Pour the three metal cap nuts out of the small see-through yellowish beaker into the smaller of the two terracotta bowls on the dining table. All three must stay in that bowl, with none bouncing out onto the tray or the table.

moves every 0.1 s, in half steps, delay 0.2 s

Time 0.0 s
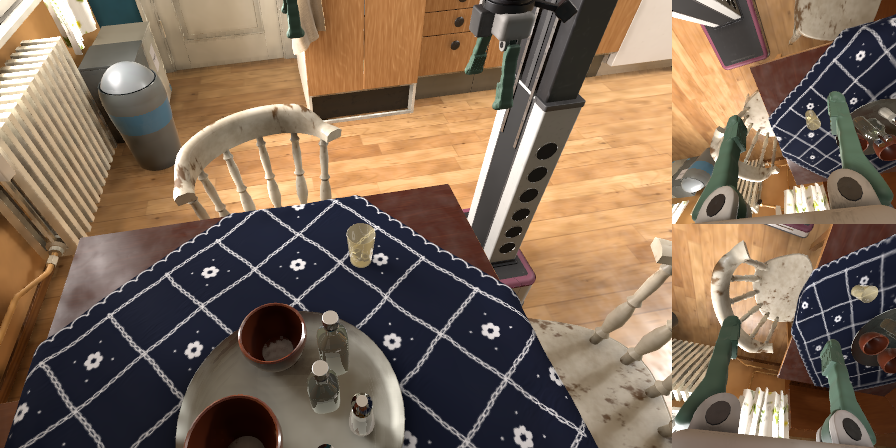C547 R478578450500600500517500401100e514534498 L560590407500600500517500401100e600516368

hold
L495498497498500504500
L472494485494496512500e496504498
L433486468485490528500e499514493
L395470450479482545500e497520492
L371448440476478560500e493520492
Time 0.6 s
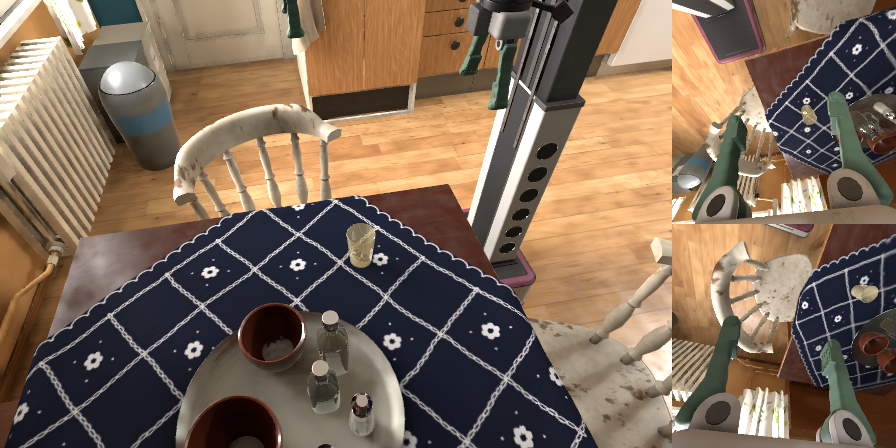C547 R478578450500600500517500401100e514534498 L558590406496600498518498402100e600516368

L363426438479474568500
L375414447482474565500
L404420459489480553500
L440442476492486537500
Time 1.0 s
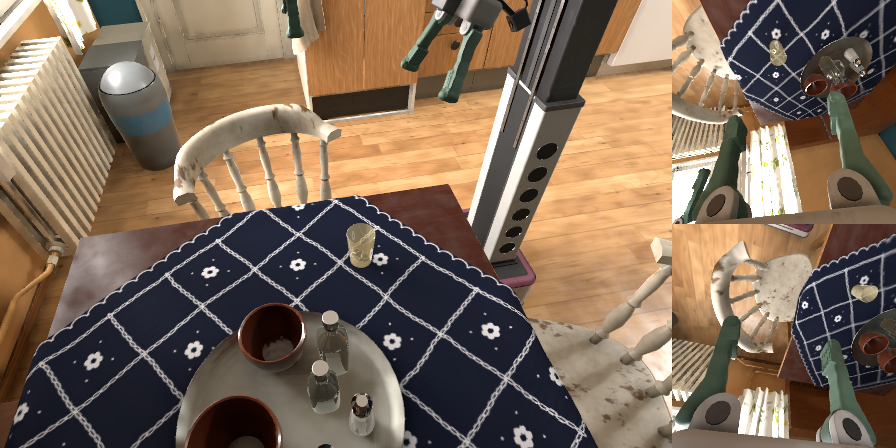C547 R478578450500600500517500401100e514534498 L529577392454586476538495408100e599520367

L474472489495494518500
hold
hold
hold
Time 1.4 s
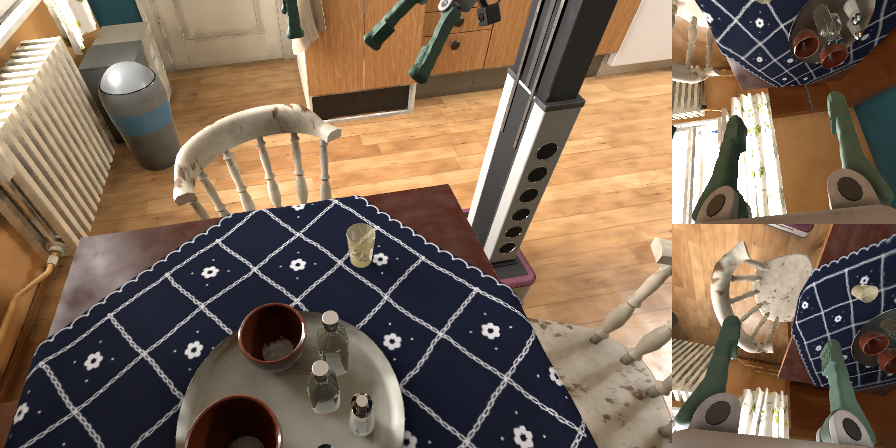C547 R478578450500600500517500401100e514534498 L518567388440573469546500411100e596524366

hold
R499502502 L500502500
R499510502e500512500 L500508500e502506501
R500518500 L500518500e503518499
R500524500e500526500 L499524502e500524500
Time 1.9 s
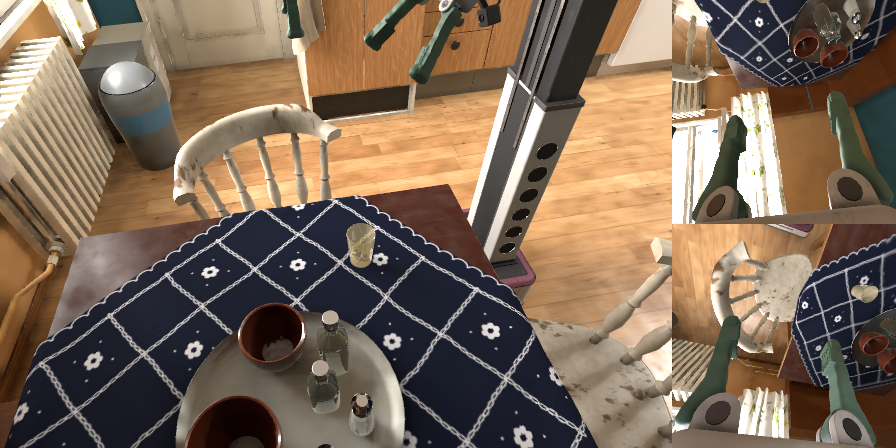C547 R478578450500600500517500401100e514534498 L518567388439573468546500411100e596524366

R500530500e500534500 L500532500e500530500
R500538500e500542500 L500538500e500538500
R500546500e500546500 L500544500e500544500
R502554501e500552500 L499552502e498552499
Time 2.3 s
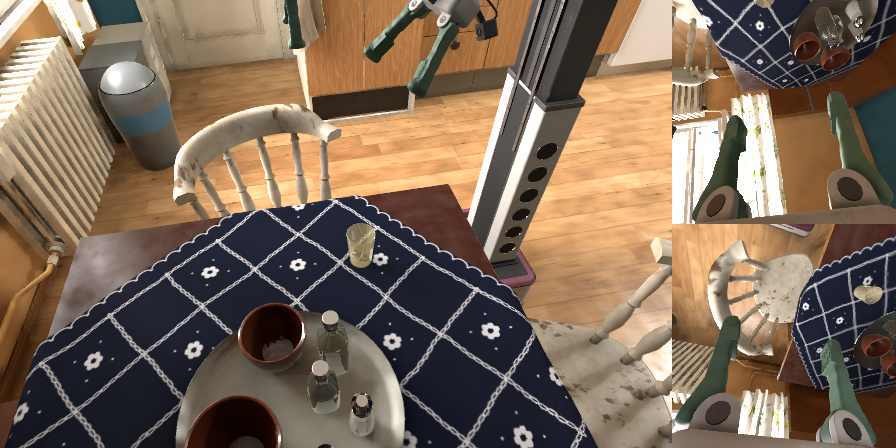C547 R478584450500600500517500401100e514540498 L518573388439573469546500411100e596529366

R500556500e500554500 L499558502e499560497
R500552500e500552500 L500554500e499556497
R500544500e500546500 L500544500e500544500
R502544501e500544500 L502542501e500542500
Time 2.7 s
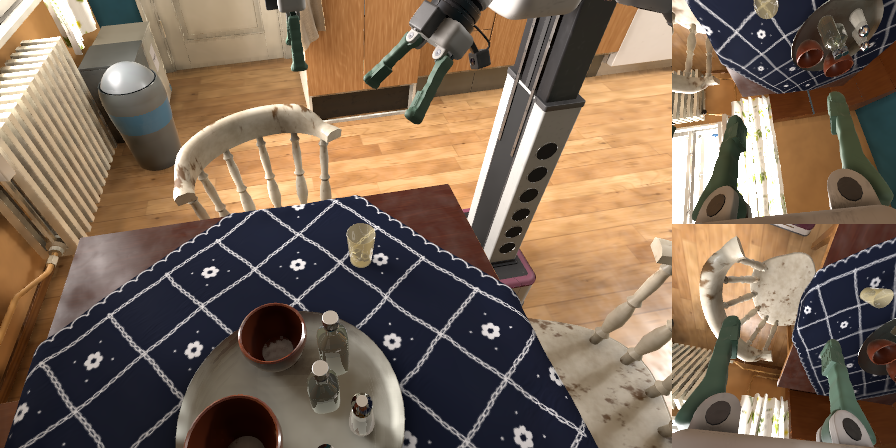C547 R478595450500600500517500401100e514551498 L518584388439573469546500411100e596541366

R502538501e500538500 L501538503e500538500
R500538500e500538500 L499538502e500538500
R499540502e500542500 L500540500e500540500
R499544502e500544500 L500544500e500542500
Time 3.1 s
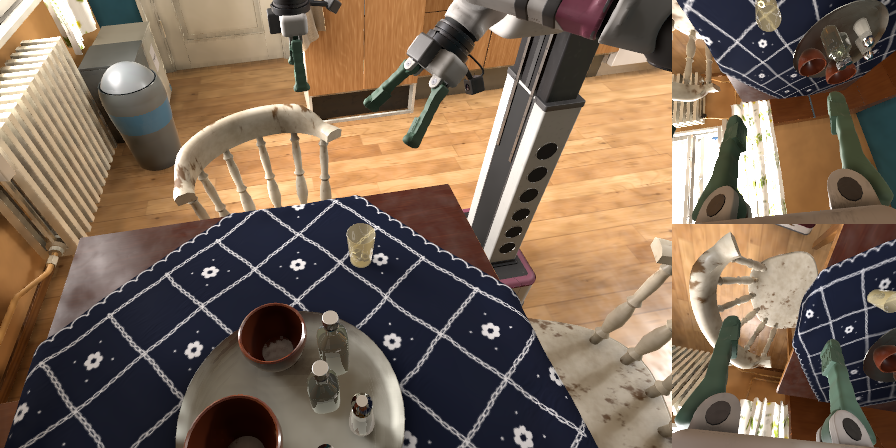C547 R479605450500600500517500401100e514561498 L518594388439573469546500411100e596550366

R500544500e500544500 L500546500e500544500
R500544500e500544500 L499546502e500546500
R500544500e500546500 L500544500e500546500
R500546500e500546500 L500544500e500544500
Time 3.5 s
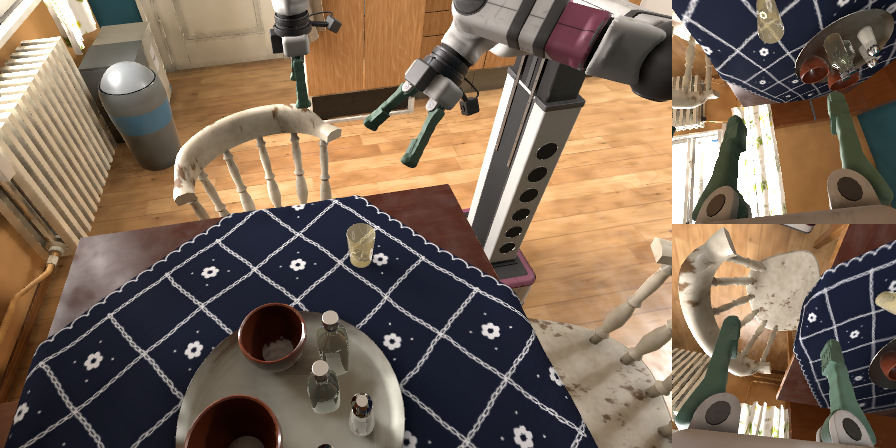C547 R478614450500600500517500401100e514570498 L518603388439573469546500411100e596560366

R500542500e500544500 L500540500e500540500
R502544501e500546500 L501544503e500544500
R500546500e500546500 L501546503e500546500
R500544500e500544500 L500544500e500544500
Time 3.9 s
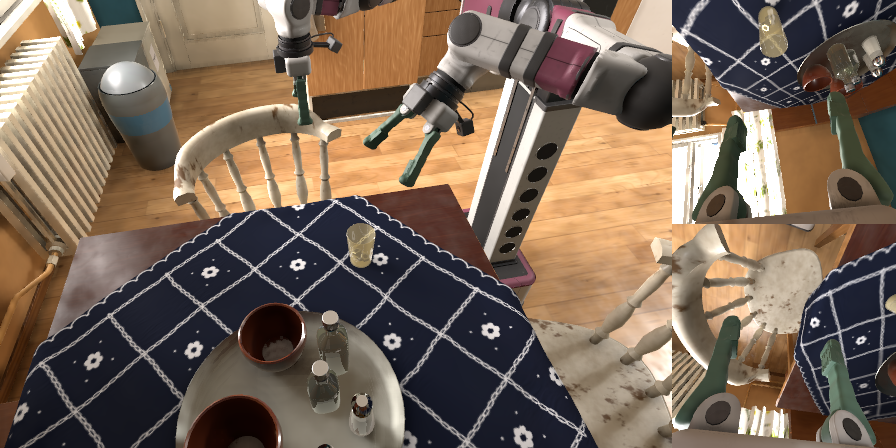C547 R478624450500600500517500401100e514580498 L518613388439573469546500411100e596570366

R500542500e500542500 L500542500e500540500
R500544500e500544500 L500544500e500542500
R500544500e500546500 L500546500e500546500
R500544500e500546500 L500544500e500544500
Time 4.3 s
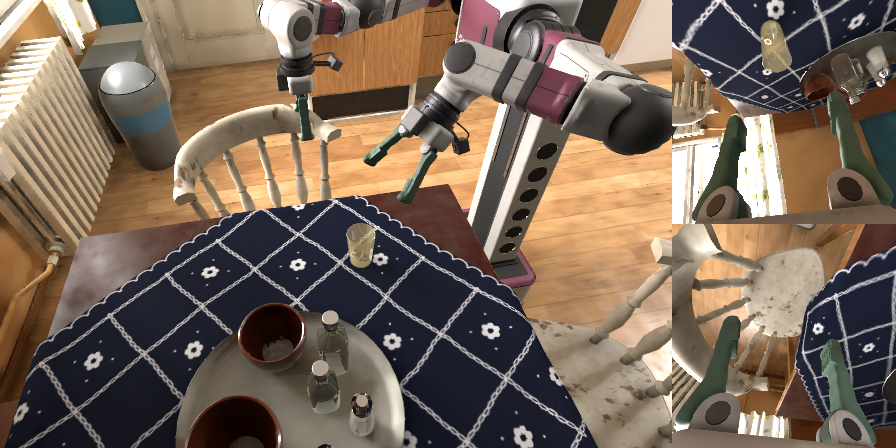C547 R478634450500600500517500401100e514590498 L518623388439573468546500411100e596580366

R500544500e500546500 L500544500e500544500
R502546501e500546500 L499546502e500546500
R501544503e500546500 L499544502e500546500
R500542500e500542500 L500542500e500540500
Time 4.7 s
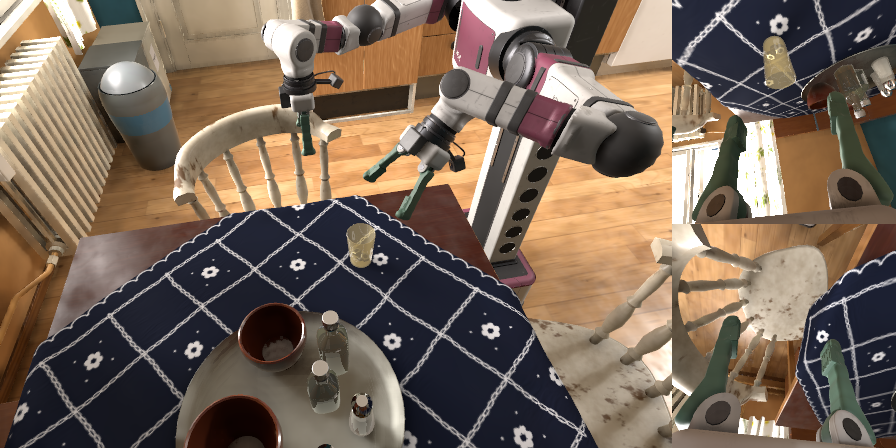C547 R478644450500600500517500401100e514600498 L518633388439573468546500411100e596590366

R500538500e500538500 L500538500e502534501
R500530500e500534500 L502530501e501528503
R499522502 L502522501e502520501
R499514502 L500514500e500514500
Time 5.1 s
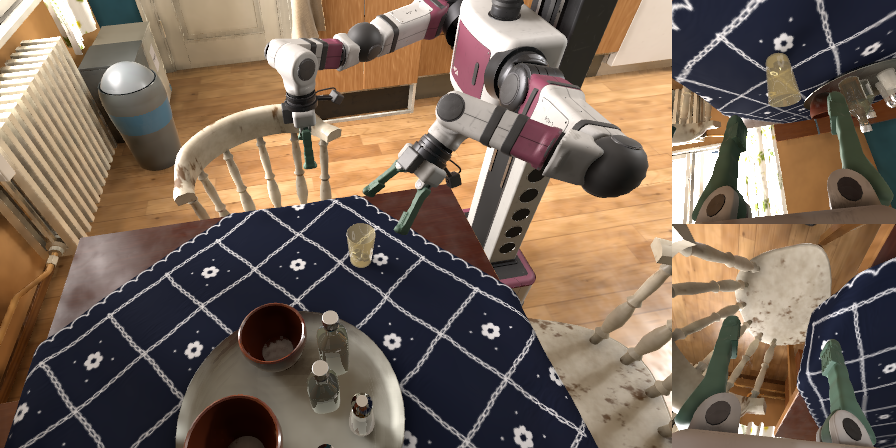C547 R478653450500600500517500401100e514610498 L518642388439573469546500411100e596599366

R500508500 L500508500
hold
hold
hold
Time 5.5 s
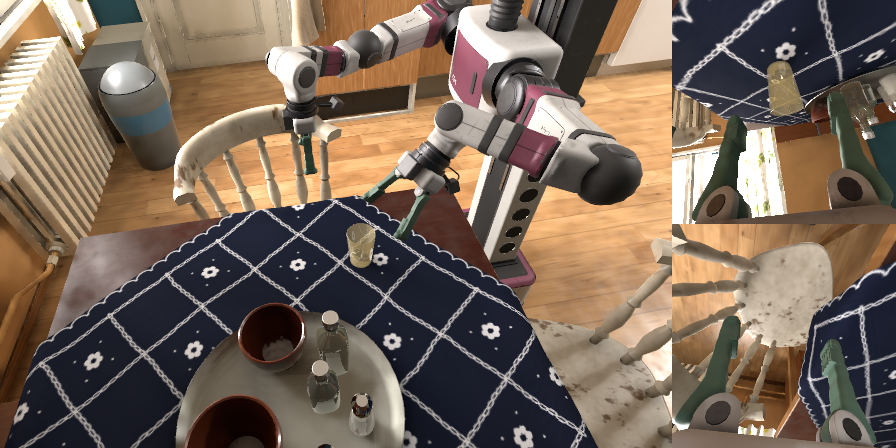C547 R478657450500600500517500401100e514613498 L518646388439573468546500411100e596602366

L488518494502500501476
L473536486
R500502500 L466546483
L464548482
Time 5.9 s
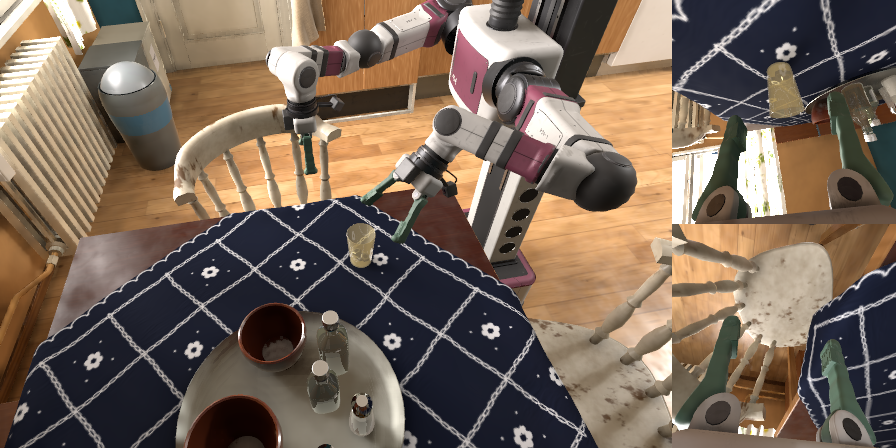C547 R478657450500600500517500401100e514613498 L516648387439573469546500411100e595605366

L467544485
L471536487
L477526488
L484520492
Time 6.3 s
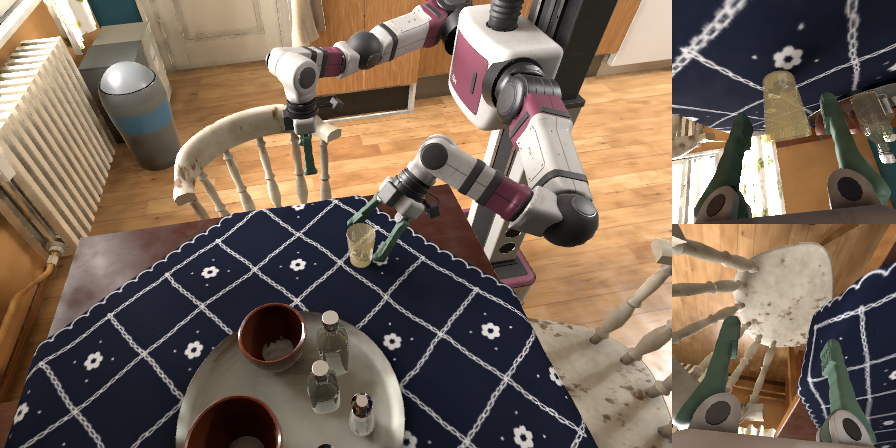C547 R478657450500600500517500401100e514614498 L509657383439573469546501411085e591626366

L491512495
hold
hold
hold
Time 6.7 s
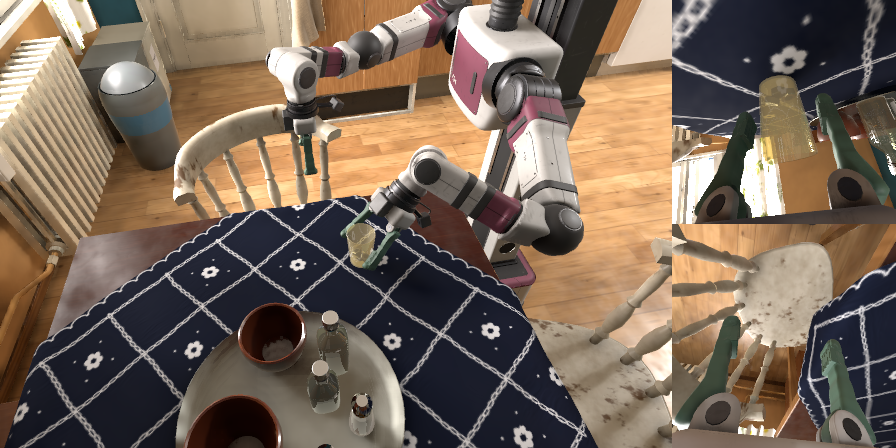C547 R478657450500600500517500401100e514613498 L505662381439573469546500411076e589633368

hold
L500500500500498500469
hold
hold
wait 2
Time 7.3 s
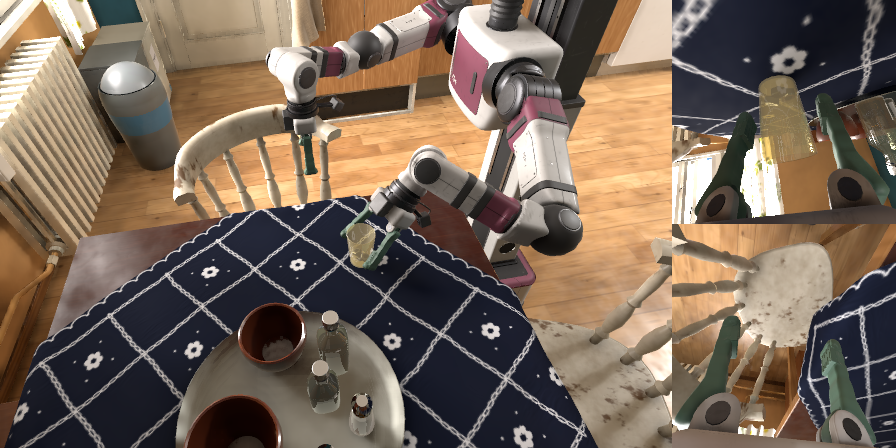C547 R478657450500600500517500401100e514613498 L505662381439573468546500411076e588634368

hold
hold
hold
hold
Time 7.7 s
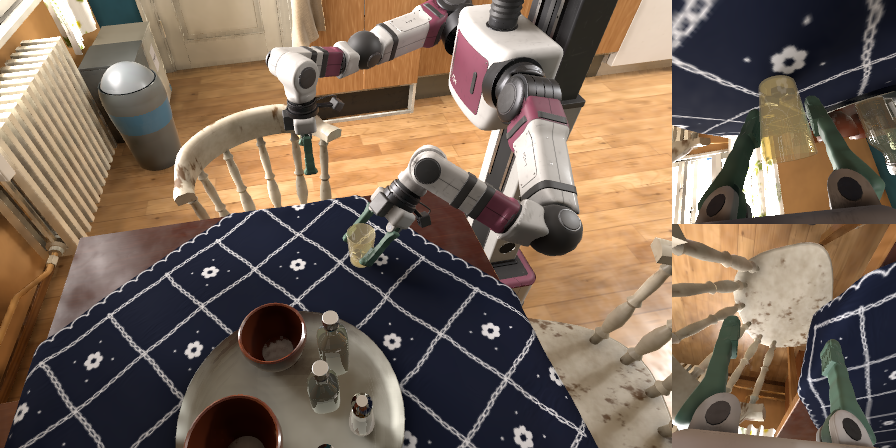C547 R478657450500600500517500401100e514613498 L505662381439573469546500411049e588634368

hold
L502480501
L502460501
L500454500
L499456502
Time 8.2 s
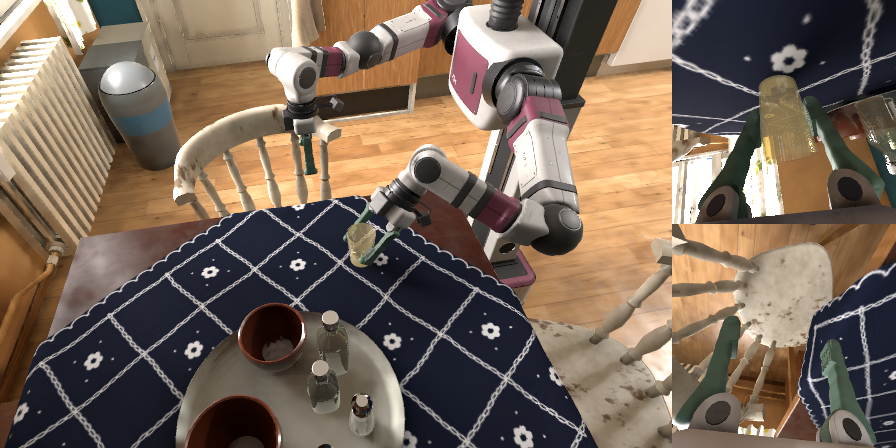C547 R478657450500600500517500401100e514613498 L505660381439573469546501411048e588632367

L500472500
hold
L500500500
hold
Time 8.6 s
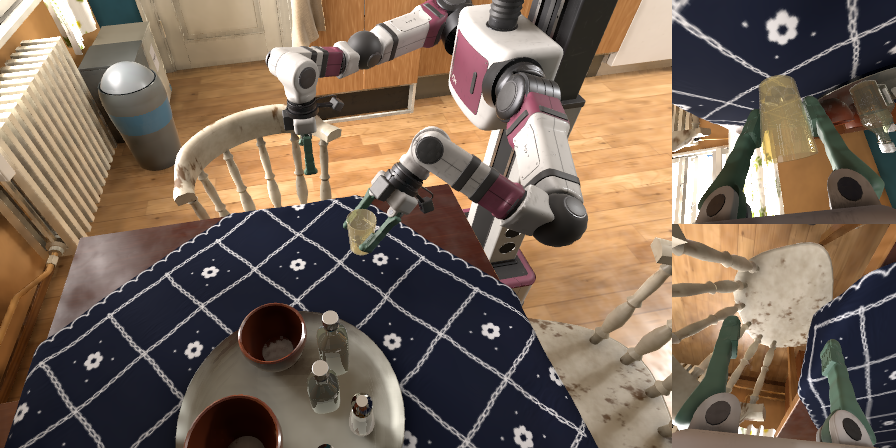C547 R478657450500600500517500401100e514613498 L505652381439573469546500411048e587626366

L498496499501500503500
L488478492505492507500
L477458479509484514500
L465450471513478518500
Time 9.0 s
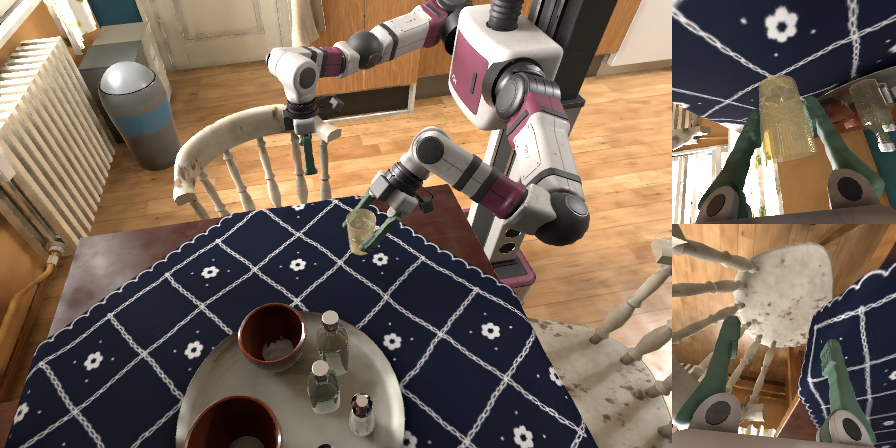C547 R478657450500600500517500401100e514613498 L505651381438572469547502412048e587625366

L456452464516476522500
L451458459518476523500
L448462457517476524500
L446470456517476524500
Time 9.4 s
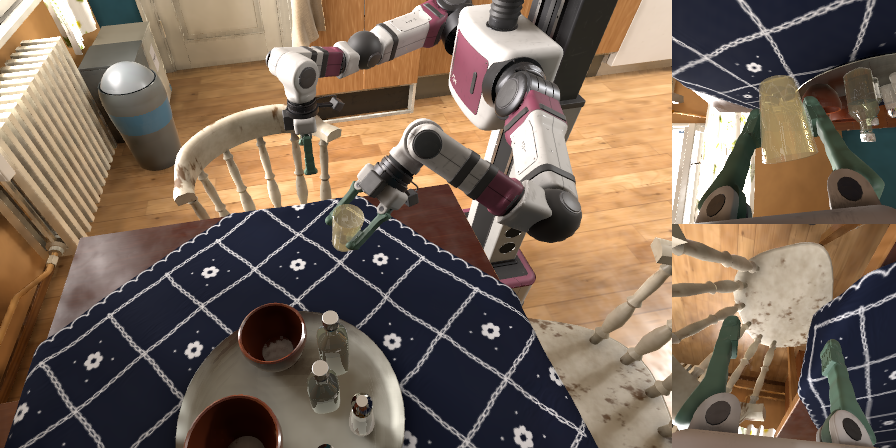C547 R478657450500600500517500401100e514613498 L498642375435568466558516420048e583623366

L445478454517478524500
L442486452518478525500
L441494454519478524500
L441500454519478524500
